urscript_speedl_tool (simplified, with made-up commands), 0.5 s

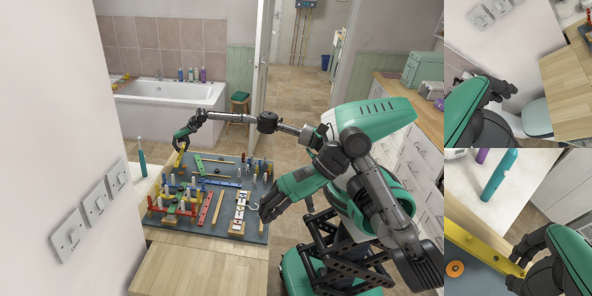R -204 754 1179, -1 100 0, -100 -1 8, 14, tips 15 32 124, 24 61 125, 5 61 125, -10 41 57, -22 41 51. L 157 466 465, 0 100 0, 100 0 9, 96, tips 15 12 123, 21 -106 124, 4 -106 125, -13 -107 122, -28 -104 102. Base. Camera 831, 0 53 85, 100 -1 0

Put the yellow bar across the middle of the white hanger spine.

right: speedl(in_tool([0.150, -0.115, -0.107, -0.01, 0.00, -0.63]), a=5)
right: rq_move(255)
right: set_thumb([-0.002, 0.001, 0.001])
right: set_index([0.000, 0.000, 0.000])
right: set_middle([0.000, 0.000, 0.000])
right: set_ring([0.001, 0.003, -0.003])
right: set_little([0.000, 0.000, 0.000])
left: speedl(in_tool([0.000, 0.000, 0.000, 0.00, 0.00, 0.00]), a=5)
left: rq_move(0)
left: set_thumb([0.000, 0.000, 0.000])
left: set_index([0.000, 0.000, 0.000])
left: set_middle([0.000, 0.000, 0.000])
left: set_ring([0.000, 0.000, 0.000])
left: set_little([0.000, 0.000, 0.000])
set_base([0.000, 0.000, 0.000])
